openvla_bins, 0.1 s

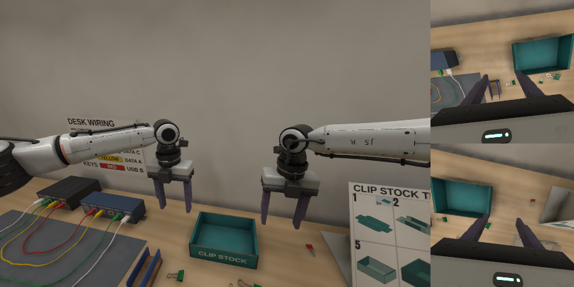R 192 230 427, 0 93 36, 99 6 -16, 80. L -133 209 481, 0 93 36, 98 6 -17, 80. Base. Camera 534, 0 -93 -36

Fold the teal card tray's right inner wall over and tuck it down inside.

done
